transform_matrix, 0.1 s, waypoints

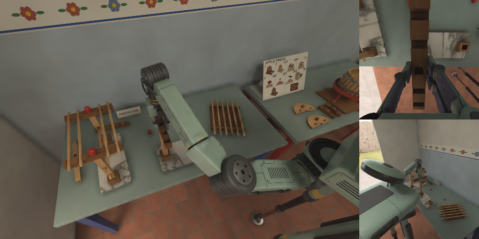R 724 294 1048, 0 0 -100, -34 -94 0, 28. Base. Camera 349 509 1590, 49 -41 -76, -64 -77 0
matrix: 0.939 -0.345 0.003 0.724 -0.345 -0.939 0.001 0.294 0.002 -0.002 -1.000 1.048; gripper: 0.028
base: 0.000 0.000 0.000

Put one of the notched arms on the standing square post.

matrix: 0.943 -0.334 0.002 0.723 -0.334 -0.943 0.001 0.294 0.002 -0.002 -1.000 1.038; gripper: 0.017
base: 0.000 -0.001 0.000
